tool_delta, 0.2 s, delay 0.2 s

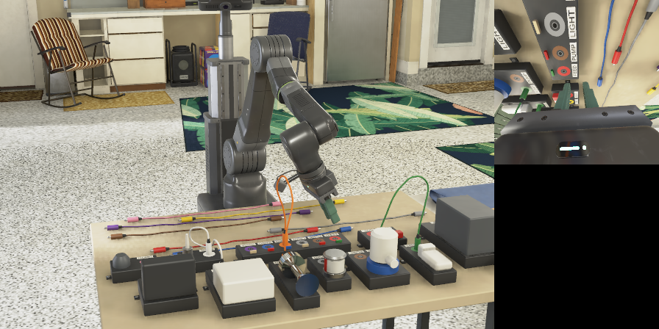R 207 629 1579, 40 91 12, -31 1 95, 24. Base. Camera 710, 0 30 96, 100 1 0

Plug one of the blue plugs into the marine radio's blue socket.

R456559541498448499500
